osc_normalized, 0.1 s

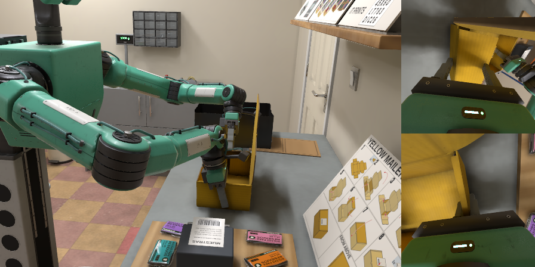R 611 -78 23, 26 1 -97, 1 -100 0, 9. L 607 163 101, 2 -58 -82, 0 -82 58, 74. Base. Camera 672 -1046 565, -14 94 -32, 99 15 2

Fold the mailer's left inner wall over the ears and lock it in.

[0.000, 0.000, 0.000, 0.000, 0.000, 0.000, 0.99, -0.004, -0.030, -0.046, 0.097, -0.034, 0.022, -0.17, 0.000, 0.000, 0.000]
